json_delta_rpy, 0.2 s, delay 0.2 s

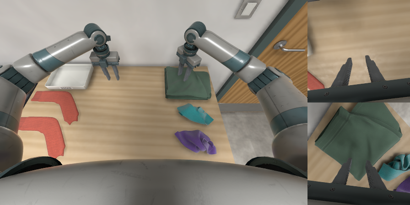R 632 -175 941, 0 0 -100, -85 -53 0, 43. L 620 235 942, -1 0 -100, 0 -100 0, 42. Base. Head 0 60. Camera 125 -5 1509, 50 0 -87, 0 -100 0

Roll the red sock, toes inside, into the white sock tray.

{"base": {"forward": -10.0, "left": 40.8, "turn_left": -0.1}}
